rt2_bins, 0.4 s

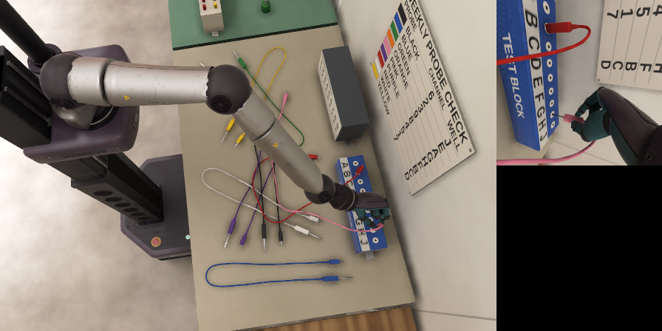R 750 -354 130, 32 -69 -65, 91 42 0, 1, tips 16 36 124, 16 58 125, 7 45 63, -10 43 56, -22 42 51. Base. Camera 422 -491 1168, 0 33 -94, 99 -14 -5

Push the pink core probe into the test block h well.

0 126 127 114 128 128 128 254 128 128 128 128 128 128 128 128 128 128 128 128 128 128 128 128 128 128
